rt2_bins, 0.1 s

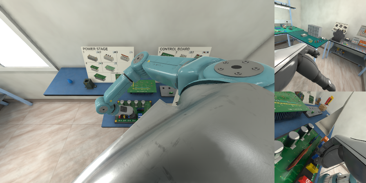R 284 -156 843, -6 -4 -100, -66 -75 7, 1, tips 16 38 124, 22 55 125, 4 54 125. L 420 297 1185, 76 11 -64, 15 -99 0, 96, tips 15 12 123, 21 -106 124, 4 -106 125. Base. Head -44 56. Camera 90 -49 1448, 40 -39 -83, -69 -72 0

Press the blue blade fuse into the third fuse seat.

0 128 128 126 128 128 128 255 128 128 128 128 128 128 128 128 128 128 128 128 128 128 128 0 128 128 128 128 128 128 128 128 128 128 128 128 128 128
